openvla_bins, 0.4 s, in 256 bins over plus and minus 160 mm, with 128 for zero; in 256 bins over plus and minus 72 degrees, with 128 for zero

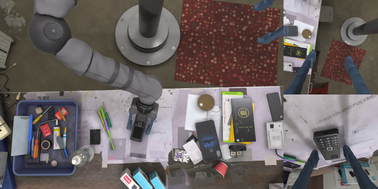R -12 141 865, -16 65 74, 97 26 -2, 68. L 335 -197 560, -18 13 97, -4 -99 12, 80. Camera 901, 1 -12 -99

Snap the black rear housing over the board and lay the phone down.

128 127 119 128 128 128 149 128 128 128 128 128 128 165
